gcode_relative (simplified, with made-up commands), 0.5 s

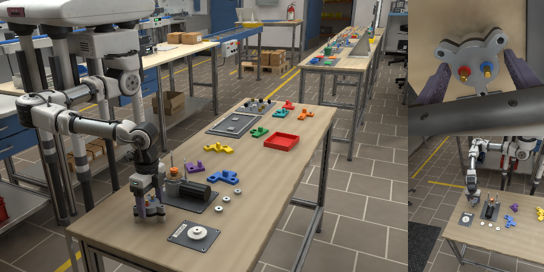R 615 -232 46, -1 0 -100, -21 98 0, 76. Base. Camera 1315 -788 628, -60 70 -39, 76 64 -4

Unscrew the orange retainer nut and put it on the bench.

G91 G1 X-8.1 Y29.4 Z92.5 A-0.5 B0.2 C-28.9 S33.5
